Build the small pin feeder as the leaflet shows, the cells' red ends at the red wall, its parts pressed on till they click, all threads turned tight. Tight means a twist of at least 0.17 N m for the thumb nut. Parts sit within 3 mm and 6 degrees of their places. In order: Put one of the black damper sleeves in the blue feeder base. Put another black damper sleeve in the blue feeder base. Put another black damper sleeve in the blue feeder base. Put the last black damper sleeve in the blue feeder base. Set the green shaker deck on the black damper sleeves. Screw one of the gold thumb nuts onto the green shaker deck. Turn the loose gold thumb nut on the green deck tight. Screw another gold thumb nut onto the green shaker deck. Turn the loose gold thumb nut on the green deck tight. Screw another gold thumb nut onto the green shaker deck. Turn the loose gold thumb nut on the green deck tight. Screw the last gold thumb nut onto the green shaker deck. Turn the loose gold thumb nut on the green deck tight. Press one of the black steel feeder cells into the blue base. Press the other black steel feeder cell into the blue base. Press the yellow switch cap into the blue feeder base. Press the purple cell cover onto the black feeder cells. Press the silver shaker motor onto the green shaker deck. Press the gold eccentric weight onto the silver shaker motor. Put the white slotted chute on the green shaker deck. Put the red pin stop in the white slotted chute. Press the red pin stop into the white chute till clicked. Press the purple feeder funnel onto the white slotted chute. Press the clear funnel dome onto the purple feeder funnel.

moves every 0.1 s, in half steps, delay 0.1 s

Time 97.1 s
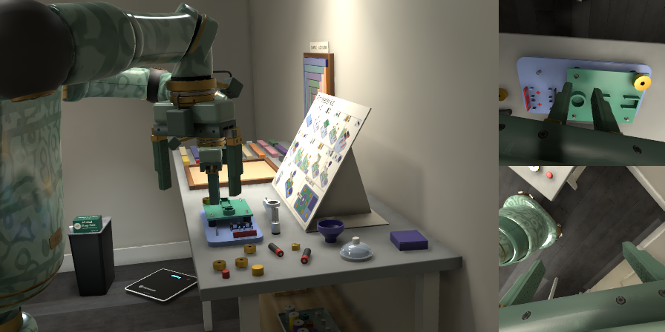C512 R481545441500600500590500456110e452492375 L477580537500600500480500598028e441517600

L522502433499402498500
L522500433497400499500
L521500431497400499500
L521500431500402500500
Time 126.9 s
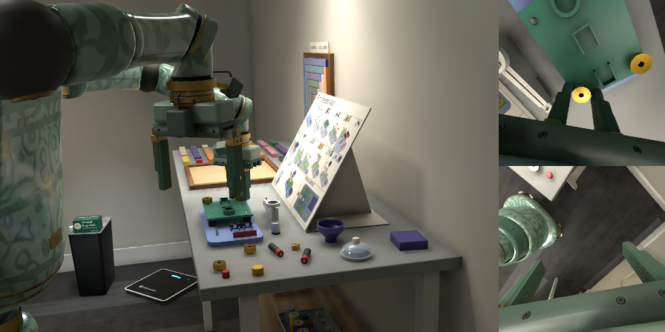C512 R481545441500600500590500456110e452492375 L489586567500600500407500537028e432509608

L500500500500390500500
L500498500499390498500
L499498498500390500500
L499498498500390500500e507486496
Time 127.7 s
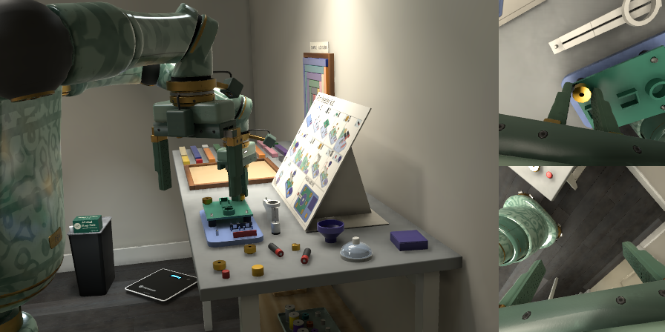C512 R481545441500600500590500456110e452492375 L489586567501600500472501404028e433505607

L500498500498390501500e507484496
L500498500499388498500
L500498500499388498500
L499498498500398500500
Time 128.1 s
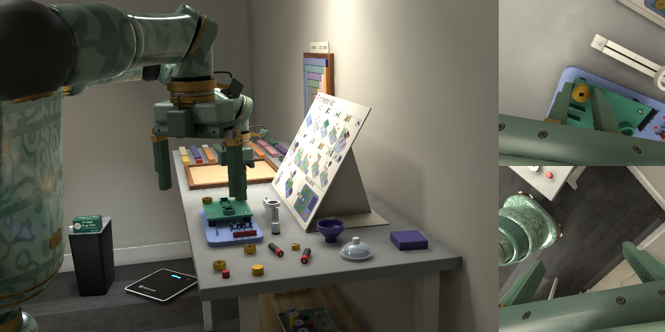C512 R481545441500600500590500456110e452492375 L489586567500600500553500415028e434502606

L497498499500436500500
hold
hold
hold
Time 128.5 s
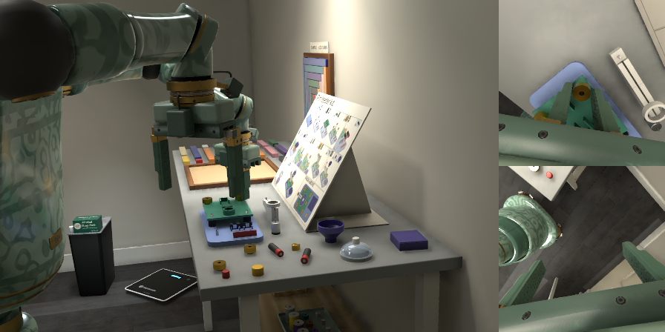C512 R481545441500600500590500456110e452492375 L489586567500600501575500434028e435501606

L500500500500500500472
hold
hold
hold
L500500500500508500500
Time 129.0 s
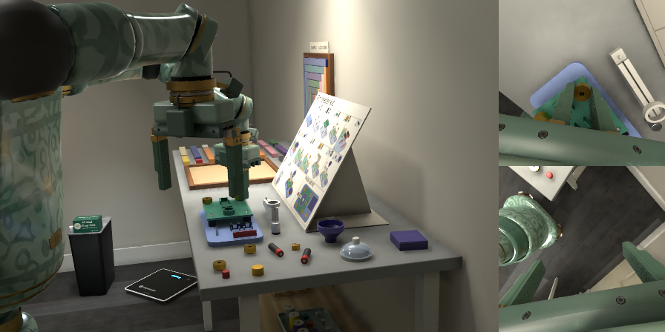C512 R481545441500600500590500456110e452492375 L489586567500600501575500434022e435502606

L500500500500518500500
L500500500500544500500
L500502500500582500500
L500504500500604500500e500508500
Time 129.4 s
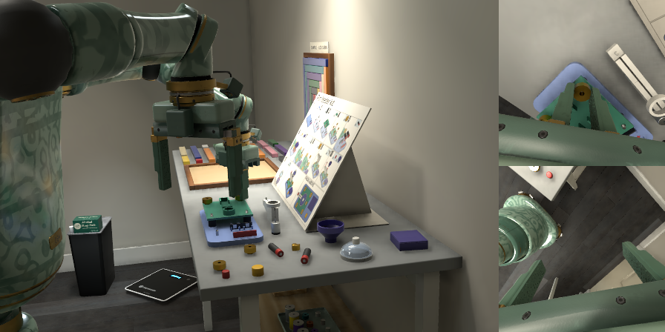C512 R481545441500600500590500456110e452492375 L489586567500600500556500417022e434503606

L500506500501610502500
L500508500501612502500
L500508500501612502500
L500508500501612502500
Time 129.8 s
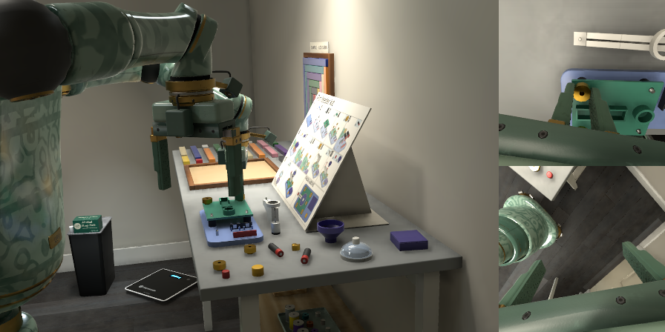C512 R481545441500600500590500456110e452492375 L489586567500600500476500403022e433505607

L500508500500612500500
L500508500500612500500e500510500
L499508498500612500500e500508500
L499508498500612500500e500510500
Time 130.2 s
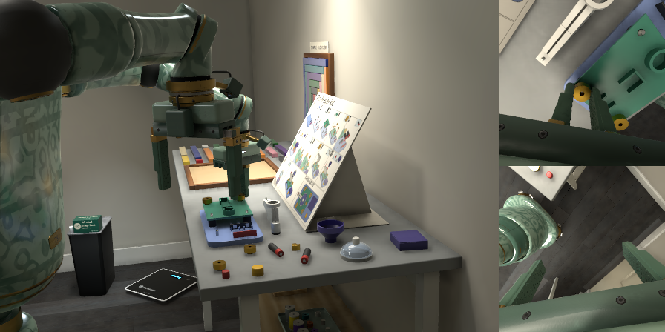C512 R481545441500600500590500456110e452492375 L489586567500600500412500453022e433507607

L499508498500612500500
L499508498502612499500
L499508498502612499500
L499508498500612500500
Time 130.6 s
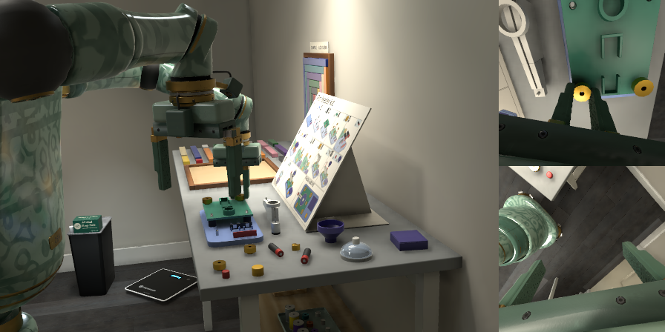C512 R481545441500600500590500456110e452492375 L489586567501600500406501535022e432509608

L497508499501612502500
L497508499501612502500e502506499
L497508499501612502500
L497508499501604502500
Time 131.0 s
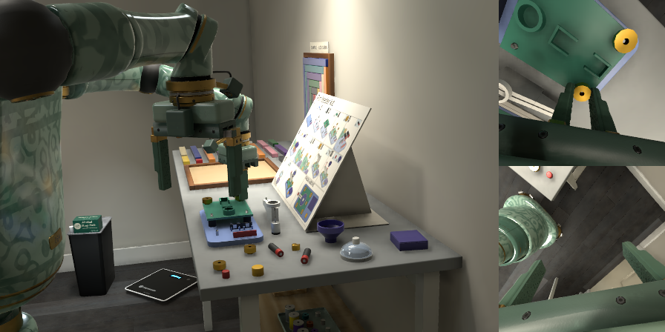C512 R481545441500600500590500456110e452492375 L489586567500600500464501593022e432511608

L497508499501586502500
L497508499501574502500
L497508499501572502500
L496508500501570502500
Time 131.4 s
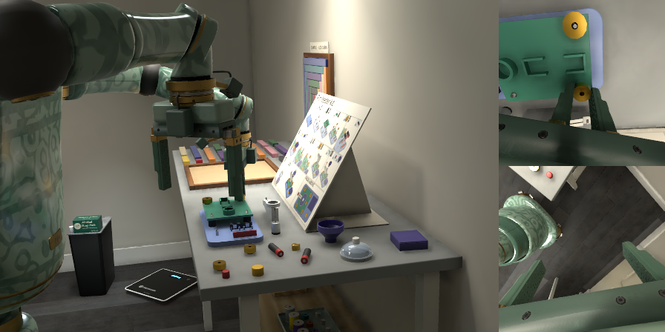C512 R481545441500600500590500456110e452492375 L489586567500600500527500596022e431513608

L496508500501570502500
L497508502501556502500e501504497
L497508502501528502500e503496498
Le502498499
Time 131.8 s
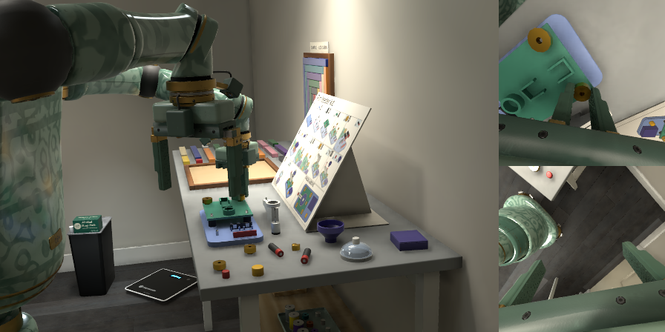C512 R481545441500600500590500456110e452492375 L489586566500600500565500576022e431513608

hold
hold
L497508502501502502510
L497508502501502502506
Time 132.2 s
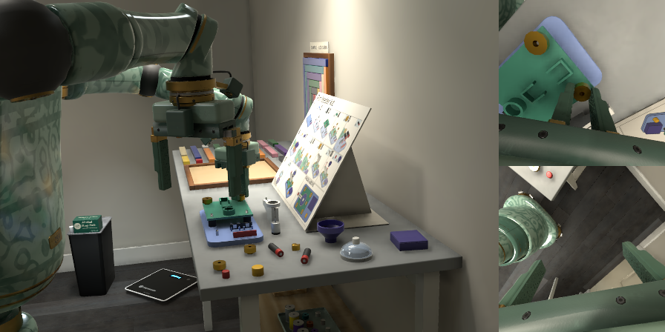C512 R481545441500600500590500456110e452492375 L489586566500600500566500575027e431513608

L500502500500500500500
hold
L499498498500494500500
L500498500500482500500
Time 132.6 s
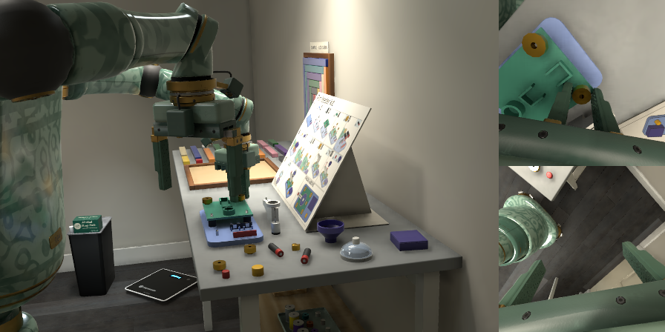C512 R481545441500600500590500456110e452492375 L489587567499600500566500575028e432513607

L500498500500460500500
L498496501500432500500
L498496501499416498500
L500496500499412498500
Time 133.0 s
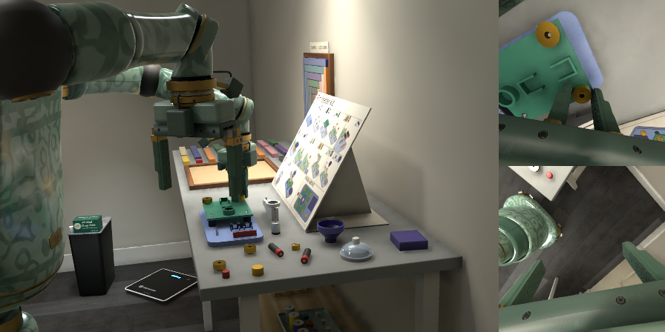C512 R481545441500600500590500456110e452492375 L489587567499600500533500594028e431512608

L500496500500432500500
L499496498500468500500
L499498498500492500500
hold
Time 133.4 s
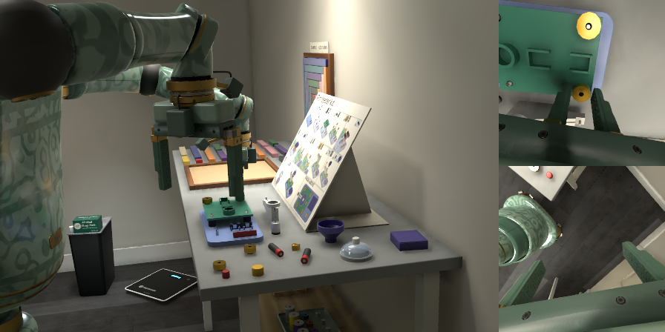C512 R481545441500600500590500456110e452492375 L489586567500600499494501600028e431512608

hold
L500500500500500500472
hold
hold
